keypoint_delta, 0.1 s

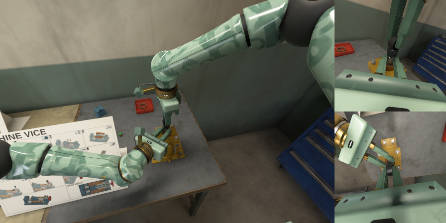R -2 389 364, 1 100 0, -30 1 95, 14. L -6 442 357, 52 18 83, 85 -1 -53, 19. Base. Head -13 44. Camera 621, 0 69 72, 100 0 0

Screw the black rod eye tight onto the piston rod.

R500499500506500478490498532 L500499500490499506511499493 B500500500
